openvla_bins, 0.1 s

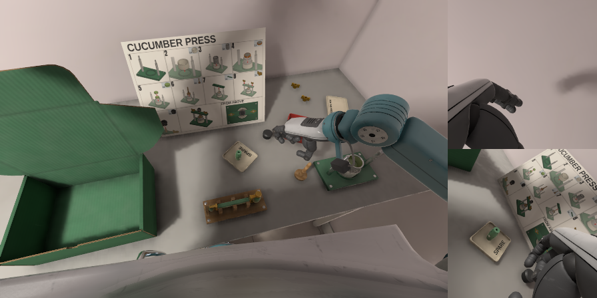R 181 0 524, 1 52 85, -71 -60 37, 25, tips 16 19 107, 16 75 108, 6 44 74. L -124 -399 198, 5 10 99, -11 99 -10, 96, tips 15 12 123, 21 -106 124, 4 -106 125. Base. Camera 561, 0 -52 -85

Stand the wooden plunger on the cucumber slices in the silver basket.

142 133 124 128 119 114 66 128 128 128 128 128 128 128 128 128 128 128 128 128 128 128 255 128 128 128 128 128 128 128 128 128 128 128 128
